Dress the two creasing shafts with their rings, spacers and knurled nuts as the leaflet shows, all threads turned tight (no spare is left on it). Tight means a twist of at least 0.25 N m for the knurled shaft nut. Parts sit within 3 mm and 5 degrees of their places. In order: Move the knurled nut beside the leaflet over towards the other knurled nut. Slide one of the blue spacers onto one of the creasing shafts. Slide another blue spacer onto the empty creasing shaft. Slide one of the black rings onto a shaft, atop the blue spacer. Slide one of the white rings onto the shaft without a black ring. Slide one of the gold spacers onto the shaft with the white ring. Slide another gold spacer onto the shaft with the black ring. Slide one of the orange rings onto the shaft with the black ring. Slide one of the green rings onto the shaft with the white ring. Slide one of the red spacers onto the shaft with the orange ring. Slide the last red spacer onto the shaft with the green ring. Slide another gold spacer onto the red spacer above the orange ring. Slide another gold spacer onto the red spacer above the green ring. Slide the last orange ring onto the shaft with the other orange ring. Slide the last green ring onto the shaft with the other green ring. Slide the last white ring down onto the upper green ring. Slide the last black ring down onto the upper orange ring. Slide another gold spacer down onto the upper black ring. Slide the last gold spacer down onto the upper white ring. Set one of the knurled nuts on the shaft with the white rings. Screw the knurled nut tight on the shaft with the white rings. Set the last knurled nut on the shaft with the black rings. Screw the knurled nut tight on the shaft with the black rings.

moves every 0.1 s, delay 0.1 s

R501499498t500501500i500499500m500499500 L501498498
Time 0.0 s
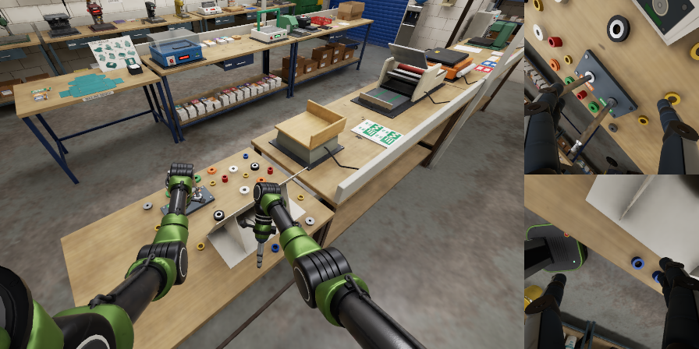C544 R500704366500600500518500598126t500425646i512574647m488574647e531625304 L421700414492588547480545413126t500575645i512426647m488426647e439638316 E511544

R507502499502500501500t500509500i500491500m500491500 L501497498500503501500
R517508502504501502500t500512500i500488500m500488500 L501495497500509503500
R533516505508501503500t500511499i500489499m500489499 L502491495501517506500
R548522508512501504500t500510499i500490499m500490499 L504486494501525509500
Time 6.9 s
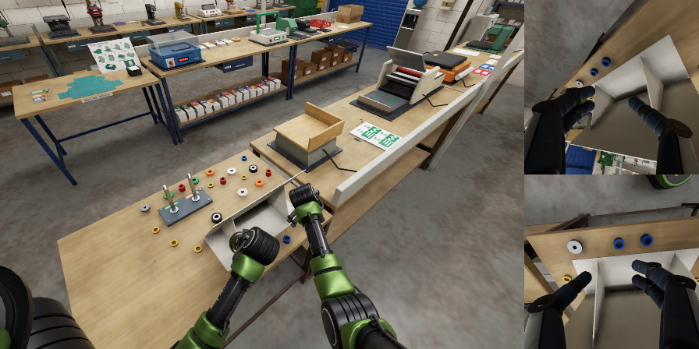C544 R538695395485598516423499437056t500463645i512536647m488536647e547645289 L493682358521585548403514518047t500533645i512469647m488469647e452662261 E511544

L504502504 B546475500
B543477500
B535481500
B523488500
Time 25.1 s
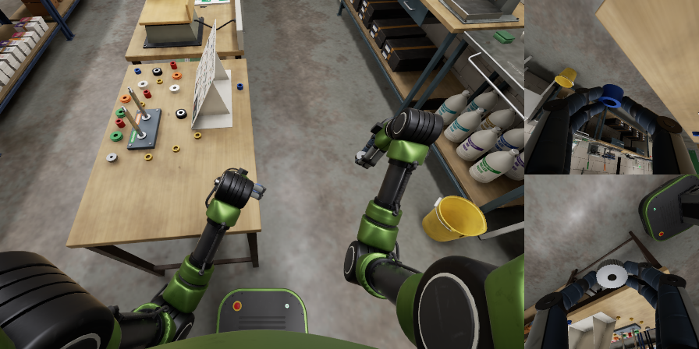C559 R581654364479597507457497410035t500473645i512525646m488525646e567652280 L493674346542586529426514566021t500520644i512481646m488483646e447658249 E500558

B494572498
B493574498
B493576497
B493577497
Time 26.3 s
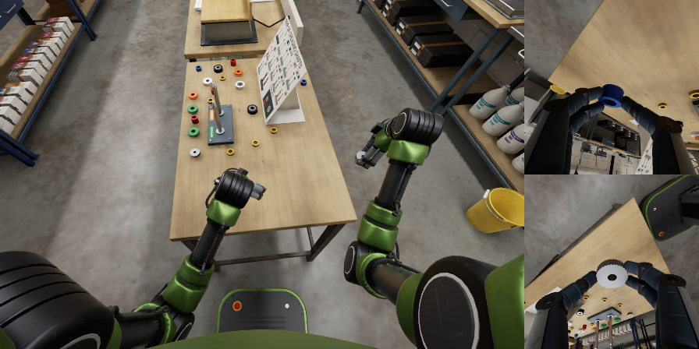C559 R581653364479597507457497410034t500473645i512525646m488525646e568652280 L493674346543586530426514566021t500520644i512481646m488483646e448658249 E500558

B493578497
B493577497
B493576498
B493575498
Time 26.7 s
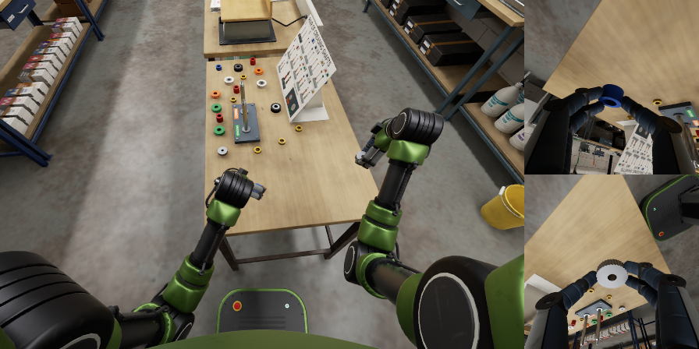C559 R581653363479597507457497410034t500473645i512525646m488525646e568652280 L493674346543586529426514566021t500520644i512481646m488483646e448658249 E500558

B493574498
B493572498
B494570498
B494567498
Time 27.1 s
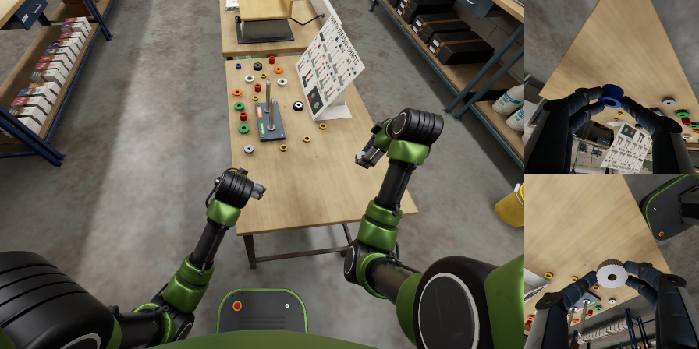C559 R581653364479597507457497410034t500473645i512525646m488525646e568652280 L493674346543586529426514566021t500520644i512481646m488483646e448658249 E500558

B494565498
B494563498
B495561498
B495558498
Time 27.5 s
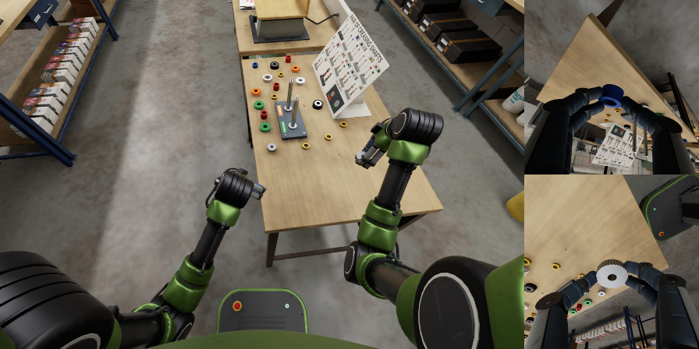C559 R581653364479597507457497410034t500473645i512525646m488525646e567652280 L493674346543586529426514566021t500520644i512481646m488483646e447658249 E500558

B495555498
B495551498
B496548499
B496545499
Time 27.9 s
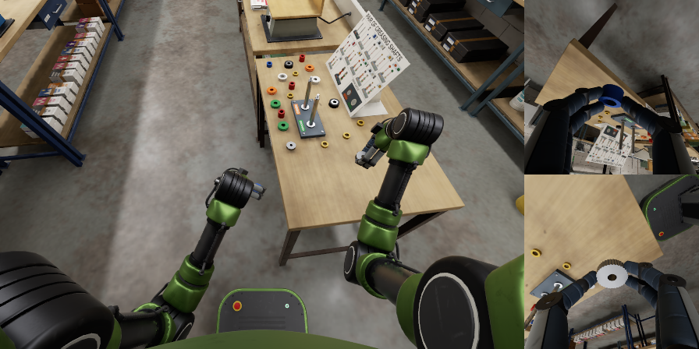C559 R581653364479598507457497410034t500473645i512525646m488525646e567652279 L493674346543585529426514566021t500520644i512481646m488483646e447658249 E500558

B496542499
B496538498
B497534499
B497530499
